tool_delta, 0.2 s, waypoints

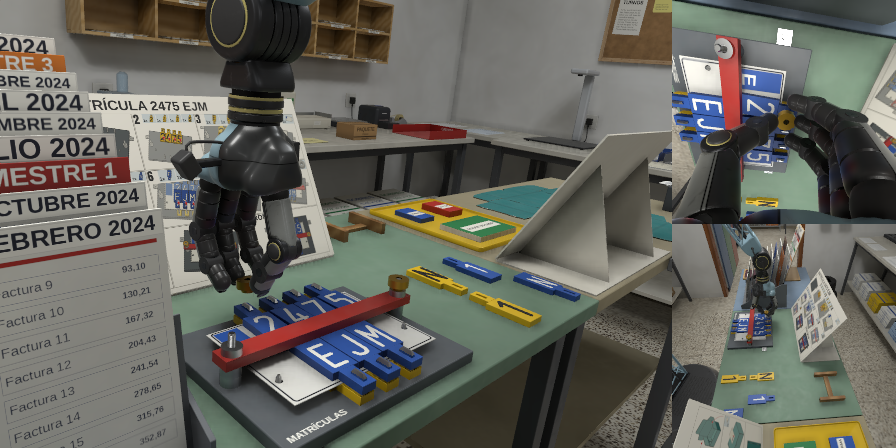R -81 244 584, 0 100 0, -75 0 66, 20, tips 0 -20 175, 30 12 176, 0 24 179, -30 12 176. Base. Camera 335, 3 29 96, 100 -9 0

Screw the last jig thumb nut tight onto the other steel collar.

R525469491500500421485t500503500i500503502m500489496r500502501 B500500500
